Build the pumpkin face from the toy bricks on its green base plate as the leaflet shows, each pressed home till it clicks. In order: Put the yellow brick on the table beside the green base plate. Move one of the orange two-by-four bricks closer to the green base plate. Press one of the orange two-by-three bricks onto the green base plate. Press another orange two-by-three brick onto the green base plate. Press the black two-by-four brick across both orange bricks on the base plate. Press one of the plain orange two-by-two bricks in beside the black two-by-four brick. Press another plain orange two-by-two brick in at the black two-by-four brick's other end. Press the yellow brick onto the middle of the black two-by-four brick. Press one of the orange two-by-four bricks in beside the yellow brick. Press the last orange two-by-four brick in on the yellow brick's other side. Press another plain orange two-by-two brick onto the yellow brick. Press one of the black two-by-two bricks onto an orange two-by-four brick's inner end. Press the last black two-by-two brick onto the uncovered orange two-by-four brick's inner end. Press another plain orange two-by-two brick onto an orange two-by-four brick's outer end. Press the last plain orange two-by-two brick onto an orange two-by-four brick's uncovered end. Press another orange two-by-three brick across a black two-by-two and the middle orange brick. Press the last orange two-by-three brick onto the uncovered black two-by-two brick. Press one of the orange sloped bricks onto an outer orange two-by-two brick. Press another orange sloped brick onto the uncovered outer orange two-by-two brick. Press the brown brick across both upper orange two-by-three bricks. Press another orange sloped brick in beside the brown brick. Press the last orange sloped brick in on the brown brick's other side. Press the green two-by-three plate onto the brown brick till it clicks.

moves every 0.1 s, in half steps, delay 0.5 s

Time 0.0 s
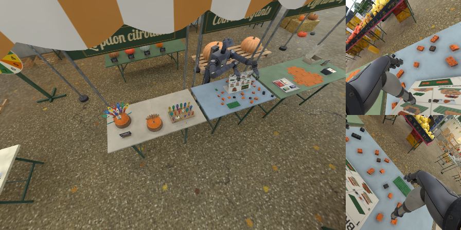C556 R723783597500600500561500421096t515488623i521606624m504606625r487607622l472604602e637762589 L810807625500600500439500579096t515512623i521394624m504394625r487393622l472396602e815797713

hold
R500496500 L500496500
R500486500e500486500 L500486500e500486500
R500474500e500472500 L500472500e500472500
R500462502e500462500 L500460500e500462500
R500452502e502456500 L500452502e500456498
R500448502e502454500 L500448502e501454496
R500456500e502460500 L500456500e500460498
R500464500e500464500 L500466500e500464500
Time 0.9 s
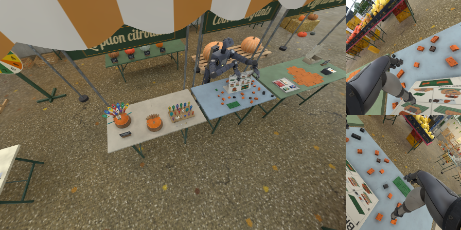C556 R723781597500600500561500421096t515488623i521606624m504606625r487607622l472604602e637761589 L810804625500600500439500579096t515512623i521394624m504394625r487393622l472396602e815796713

R500466500e500464500 L500466500e500464502
R500462500e500462500 L500462500e500462502
R500458500e500460500 L498458500e500460500
R500460500e500460500 L500462500e500462500
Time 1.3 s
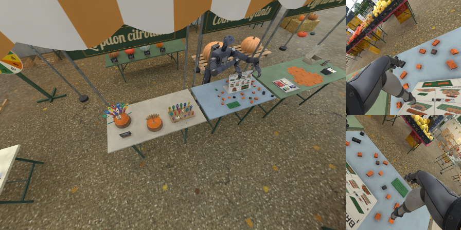C556 R723771597500600500561500421096t515488623i521606624m504606625r487607622l472604602e637752589 L810794625500600500439500579096t515512623i521394624m504394625r487393622l472396602e815787712

R500462500e500462500 L500462500e500462500
R500462500e500462500 L500462500e500462500
R500462500e500462500 L500460502e500462500
R498462501e498462500 L500464502e500462502
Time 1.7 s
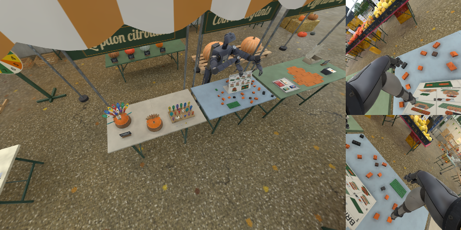C556 R723763597500600500561500421096t515488623i521606624m504606625r487607622l472604602e637744589 L810786625500600500439500579096t515512623i521394624m504394625r487393622l472396602e815778712

R498458501e500458500 L500458500e500458500
R500458500e500458500 L500458500e500458500
R500464500e500462500 L500464500e500462502
R500478500e498470500 L500478500e499472504
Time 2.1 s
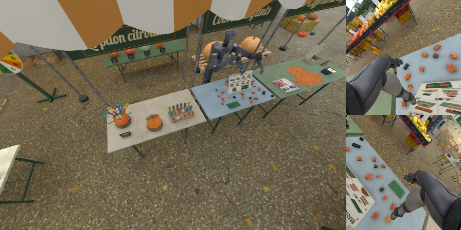C556 R724755597500600500561500421096t515488623i521606624m504606625r487607622l472604602e637736589 L810778625500600500439500579096t515512623i521394624m504394625r487393622l472396602e815770712

Le499488504
hold
hold
hold
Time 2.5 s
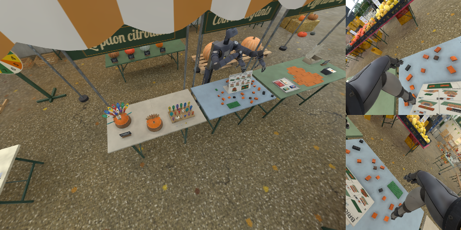C556 R723746597500600500561500421096t515488623i521606624m504606625r487607622l472604602e637725589 L810769625500600500439500579096t515512623i521394624m504394625r487393622l472396602e815760712

hold
B499500501
B491500509
B476500522
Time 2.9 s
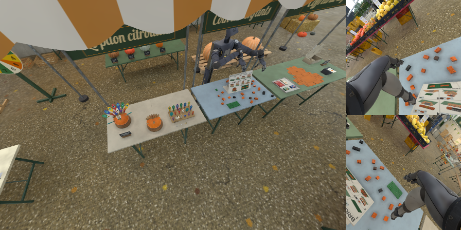C556 R723745597500600500561500421096t515488623i521606624m504606625r487607622l472604602e637723589 L810768625500600500439500579096t515512623i521394624m504394625r487393622l472396602e814758713

R499496506 L498496508 B461499537
R496492517 B450498549
L493490521 B443497556
B441497556
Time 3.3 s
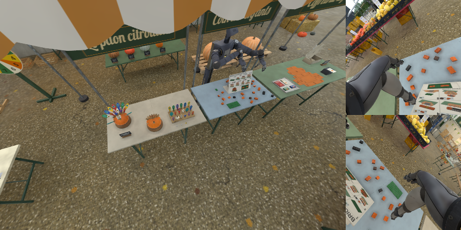C556 R723745597500600500561500421096t515488623i521606624m504606625r487607622l472604602e637723589 L810768625500600500439500579096t515512623i521394624m504394625r487393622l472396602e814758713

B444497552
B452498544
B464499532
B480499518
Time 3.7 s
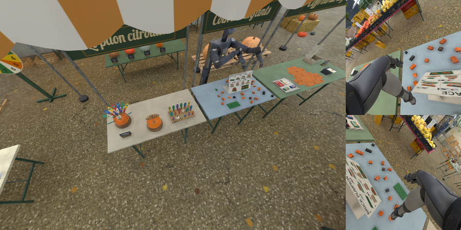C556 R727745615500600501570501428096t515488623i521606624m504606625r487607622l472604602e640723596 L809768653499600500430499571096t515512623i521394624m504394625r487393622l472396602e805758736

R503502495 L503502495
R504502493 L504504493
hold
hold
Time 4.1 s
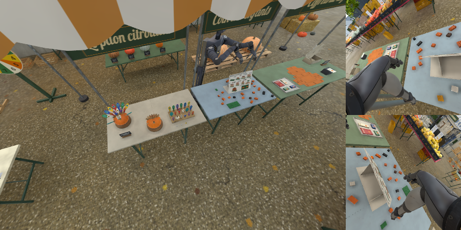C556 R725744640500600500579500439096t515488623i521606624m504606625r487607622l472604602e644723608 L801767690500600499420500560096t515512623i521394624m504394625r487393622l472396602e785758773

hold
hold
hold
hold
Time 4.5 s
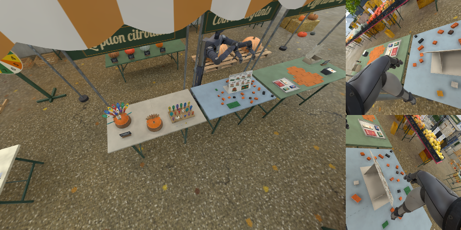C556 R725745643500600500581500441096t515488623i521606624m504606625r487607622l472604602e644723611 L800768694500600500419500559096t515512623i521394624m504394625r487393622l472396602e780758780

hold
hold
hold
L498500501
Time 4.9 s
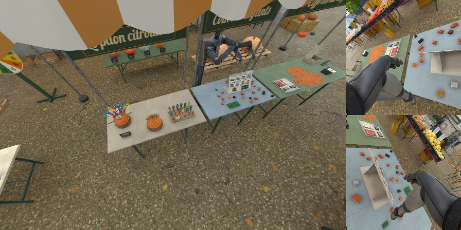C556 R725744643500600500581500441096t515488623i521606624m504606625r487607622l472604602e644723611 L800768694500600500419500559096t515512623i521394624m504394625r487393622l472396602e780758779

L496506499500502500500
L493514494500504502500
L489522493497504503500e492522500
L485528492497506503500e488532499
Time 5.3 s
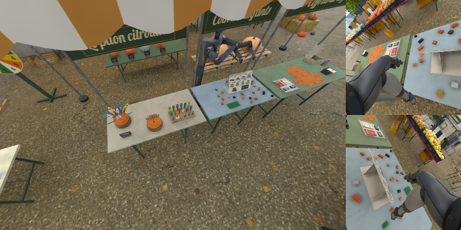C556 R725745642500600500581500441096t515488623i521606624m504606625r487607622l472604602e644723611 L800768694500600500419500559096t515512623i521394624m504394625r487393622l472396602e780758779

L480536491497508503500e486536499
L478542490497510505500e483540502
L474550489495510505500e479548503
L468554488494510507500e474554506
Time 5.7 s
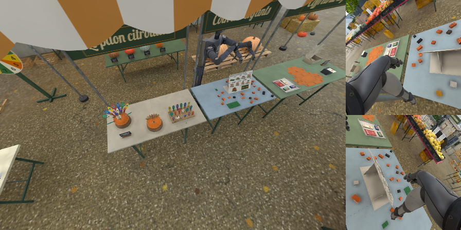C556 R725744642500600500581500441096t515488623i521606624m504606625r487607622l472604602e644723611 L799770693498600499420499560096t515512623i521394624m504394625r487393622l472396602e779760779

L464560489492510506500e468558506
L461562492492510506500e462562511
L456566495492510508500e455566514
L455566499489510510500e449568516
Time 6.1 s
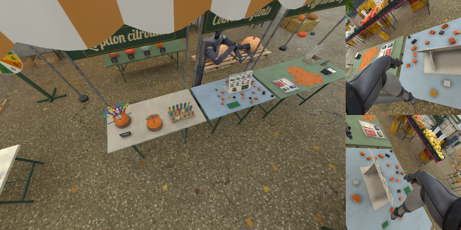C556 R725744643500600500581500441096t515488623i521606624m504606625r487607622l472604602e644723611 L794779691495600496425499566096t515512623i521394624m504394625r487393622l472396602e776769780

L452568503489510510500e441570521
L449570506490508508500e434568525
L448570510488504507500e427566529
L449568516487502509500e420562534
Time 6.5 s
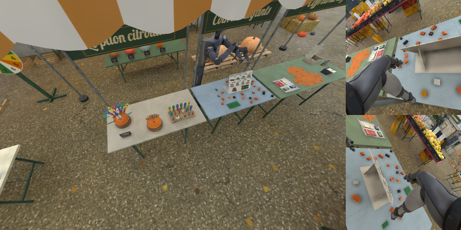C556 R725744642500600500581500441096t515488623i521606624m504606625r487607622l472604602e644723611 L786792689489599491430499571096t515512623i521394624m504394625r487393622l472396602e768782781

L449568524489500510500e415558537
L449566531490498508500e408552541
L452564538490496506500e401546544
L453562542493496504500e396536547
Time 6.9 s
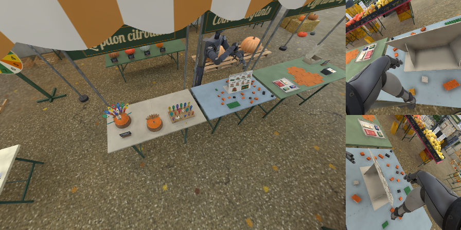C556 R725744642500600500581500441096t515488623i521606624m504606625r487607622l472604602e644723611 L775807689483597484434501575096t515512623i521394624m504394625r487393622l472396602e754796787

L455560551495494503500e395526549
L455558557495490503500e393518552
L458556564498488501500e391510551
L460552571502488500500e391498550
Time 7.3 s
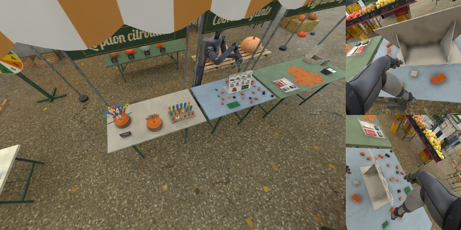C556 R725745642500600500581500441096t515488623i521606624m504606625r487607622l472604602e644723611 L765819694478595477433502575096t515512623i521394624m504394625r487393622l472396602e740805793

L461548575504488499500e394488548
L462546579507488498500e395480549
L461542583507488496500e400472546
L463536586509490496500e405464545
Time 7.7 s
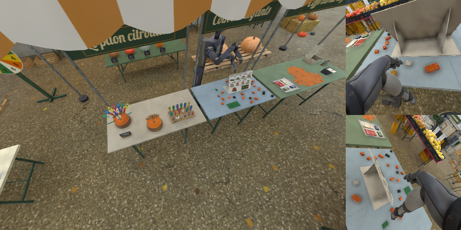C556 R725745642500600500581500441096t515488623i521606624m504606625r487607622l472604602e644724611 L755834707477593471428504569096t515512623i521394624m504394625r487393622l472396602e712812806

L465532586514490495500e412458540
L466528587516490494500e417454535
L466522587516492494500e422452532
L469516583516494496500e431450528
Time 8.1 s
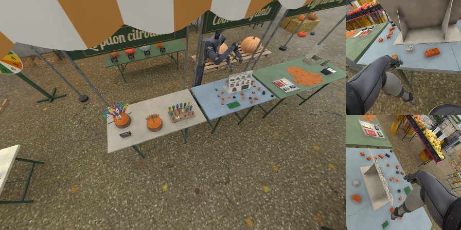C556 R725745643500600500581500441096t515488623i521606624m504606625r487607622l472604602e644723611 L746843724481594473422503563096t515512623i521394624m504394625r487393622l472396602e689808816

L470512579516494496500e439450524
L472508573514496495500e445450522
L475506568514496495500e453454517
L479502561514498495500e460458513
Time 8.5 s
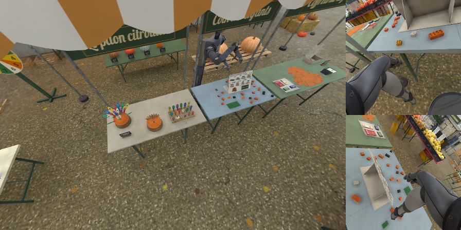C556 R725744643500600500581500441096t515488623i521606624m504606625r487607622l472604602e644723611 L740849740486597480418500558096t515512623i521394624m504394625r487393622l472396602e675801822

L481500553513498497500
L483500545513500497500
L485498535509500498500
L489498526507500498500
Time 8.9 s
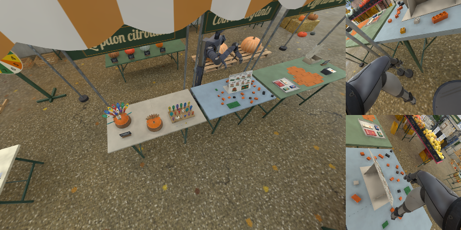C556 R725744643500600500581500441096t515488623i521606624m504606625r487607622l472604602e644723611 L733851759491599491416497554096t515512623i521394624m504394625r487393622l472396602e659787829

L494498517
L498500510502500499500
hold
hold
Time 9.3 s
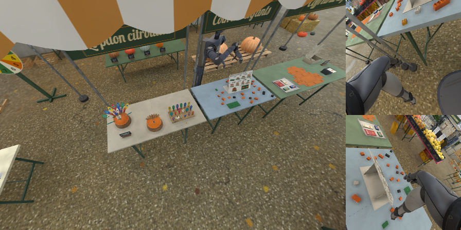C556 R725744642500600500581500441096t515488623i521606624m504606625r487607622l472604602e644724611 L730851768493600499416495554096t515512623i521394624m504394625r487393622l472396602e654781831

hold
hold
R504506507504500499500
R512516519513500499500
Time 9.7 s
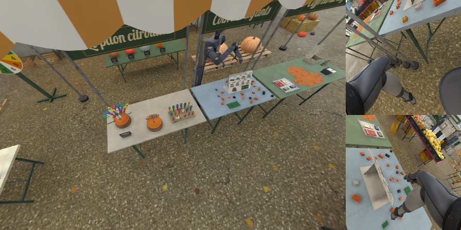C556 R725744643500600500581500441096t515488623i521606624m504606625r487607622l472604602e644723611 L729851771494600502416494553096t515512623i521394624m504394625r487393622l472396602e652778832

R522528536525500500500
R530540555535500498500e518520500
R536550573548502499500e524528502
R538554590559504502500e530538503
R540556605571510505500e535542507
R541552619582516510500e537550509
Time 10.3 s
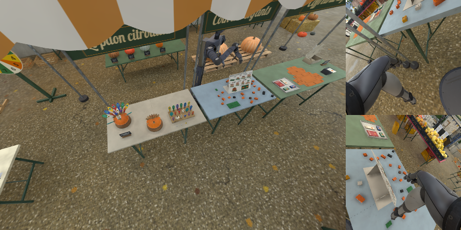C556 R727748647500600509581505441096t515488623i521606624m504606625r487607622l472604602e646726611 L729851771494600502416494553096t515512623i521394624m504394625r487393622l472396602e652778832

R540544629593522517500e534566511
R539534633601528525500e539574518
R540524629609536535500e536582523
R545514620614544547500e530588528
